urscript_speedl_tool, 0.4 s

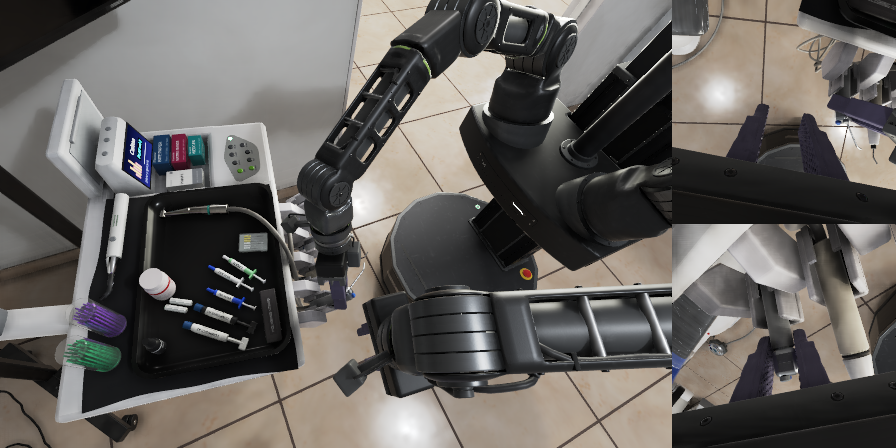R 72 636 189, 19 90 -39, 17 36 92, 22. L 104 529 81, -8 99 11, -26 -13 96, 34. Camera 1364, 8 87 49, 100 -10 0

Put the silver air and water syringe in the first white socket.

speedl(in_tool([0.000, 0.000, 0.003, 0.00, 0.00, 0.00]), a=5) # right
rq_move(166) # right
speedl(in_tool([0.002, 0.000, 0.001, 0.00, 0.00, 0.00]), a=5) # left
rq_move(176) # left
